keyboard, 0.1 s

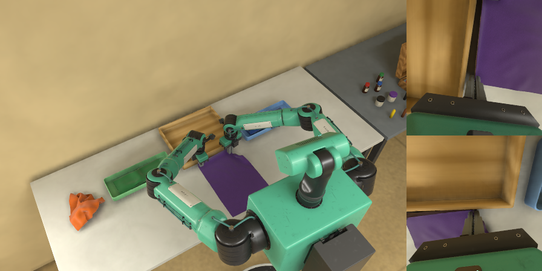R 103 1543 1185, 0 100 0, 78 0 62, 3. L -48 1543 1105, 8 100 4, 49 0 -87, 2. Base. Camera 1566, -2 77 64, 100 2 0

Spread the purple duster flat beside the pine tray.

R> f2 x3 L> x2
